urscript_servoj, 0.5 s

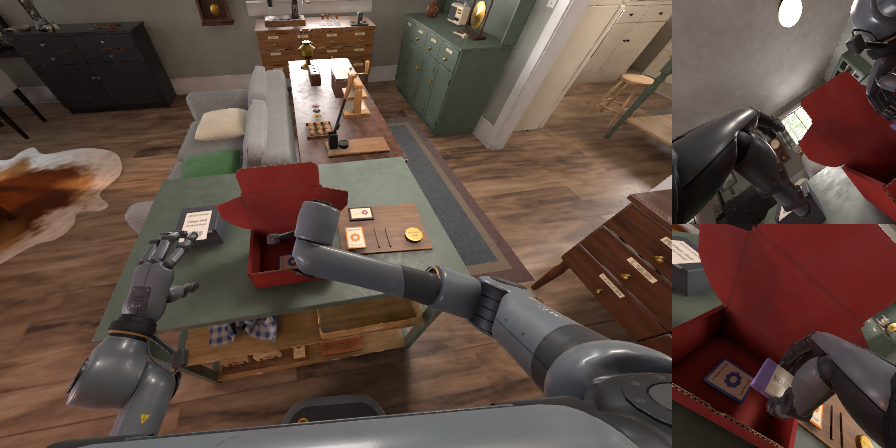R joints 37 24 -61 109 10 -86 69, 523 37 115, 0 2 -100, 100 9 0, 43, tips 17 15 124, 26 75 125, 6 75 125, -15 74 121. L joints -46 17 -2 130 -30 12 45, 424 289 192, 82 -12 -57, -56 8 -82, 96, tips 17 13 122, 29 -106 123, 6 -107 125, -18 -107 121. Torso joints 699. Base. Head -4 50. Camera 127 -5 650, 64 -4 -77, -7 -100 0
servoj([0.6412, 0.4235, -1.0572, 1.8940, 0.1723, -1.4971, 1.2047]) # right
rq_move(141) # right
set_thumb([0.017, 0.015, 0.124]) # right
set_index([0.026, 0.075, 0.125]) # right
set_middle([0.006, 0.075, 0.125]) # right
set_ring([-0.015, 0.074, 0.121]) # right
servoj([-0.7961, 0.2968, -0.0400, 2.2735, -0.5153, 0.2008, 0.7862]) # left
rq_move(0) # left
set_thumb([0.017, 0.013, 0.122]) # left
set_index([0.029, -0.106, 0.123]) # left
set_middle([0.006, -0.107, 0.125]) # left
set_ring([-0.018, -0.107, 0.121]) # left
set_torso([0.699])
set_base([0.000, 0.000, 0.0000])
set_head([-0.0695, 0.8732])

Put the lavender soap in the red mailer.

servoj([0.6667, 0.2715, -1.1792, 1.6449, 0.0941, -1.3785, 1.2981]) # right
rq_move(179) # right
set_thumb([0.018, 0.032, 0.122]) # right
set_index([0.025, 0.066, 0.123]) # right
set_middle([0.006, 0.069, 0.123]) # right
set_ring([-0.015, 0.072, 0.121]) # right
servoj([-0.7963, 0.2992, -0.0395, 2.2754, -0.5146, 0.1999, 0.7881]) # left
set_base([0.000, 0.000, 0.0003])
